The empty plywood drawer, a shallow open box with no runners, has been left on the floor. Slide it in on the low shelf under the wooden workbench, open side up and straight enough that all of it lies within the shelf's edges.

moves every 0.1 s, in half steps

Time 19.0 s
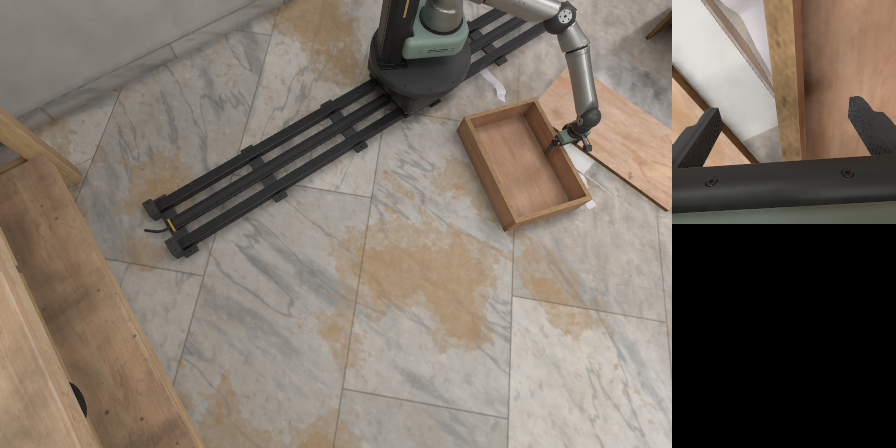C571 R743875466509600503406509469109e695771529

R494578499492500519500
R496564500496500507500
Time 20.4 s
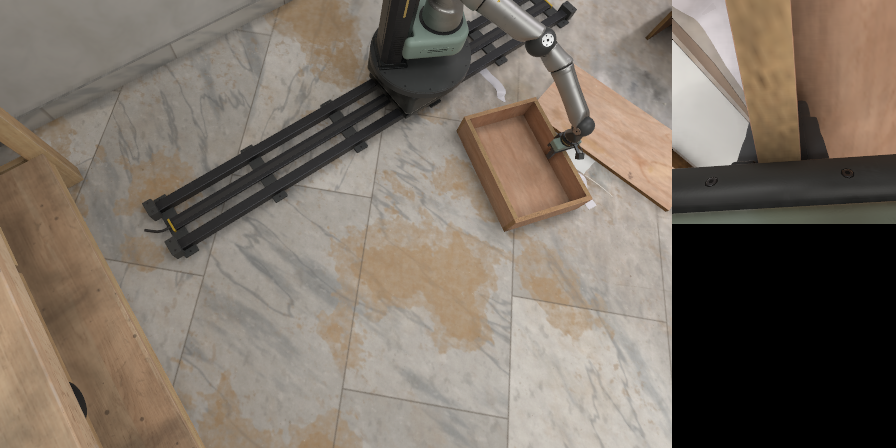C571 R742891465500600500405500469017e688788522

R501506503
hold
hold
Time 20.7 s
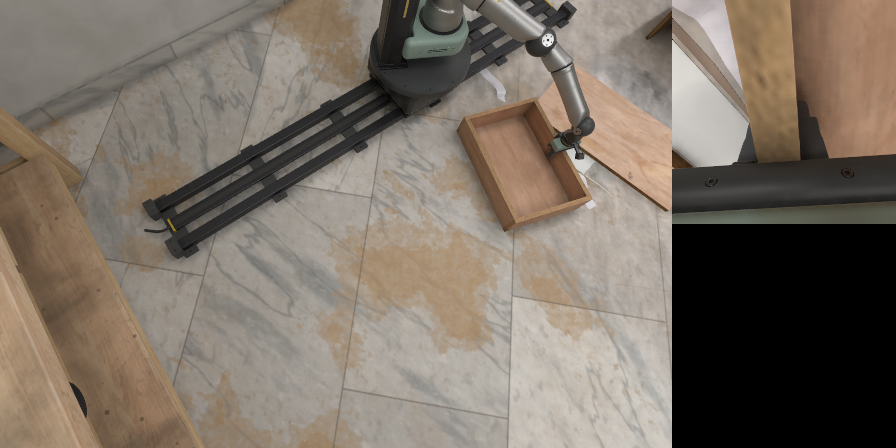C571 R742891465500600500405500469018e688788522

R496480500503500490500
R490450497508500481500
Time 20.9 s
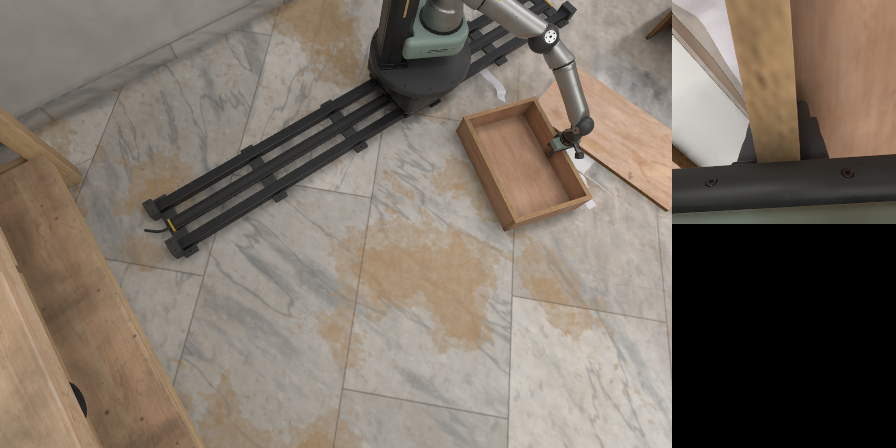C571 R742889466503600500405503468018e690786524

R486422492510502473500
R482408491512502470500
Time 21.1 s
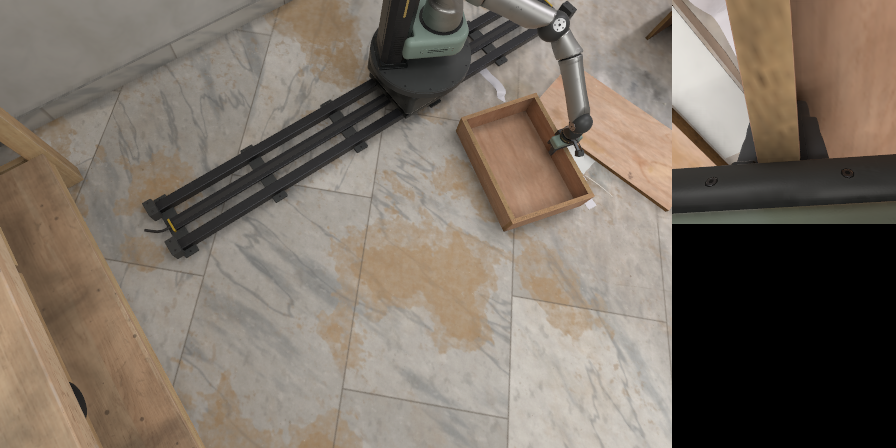C571 R740880465513599504406513468018e694775528

R476406489513500468500
R470406488513500468500
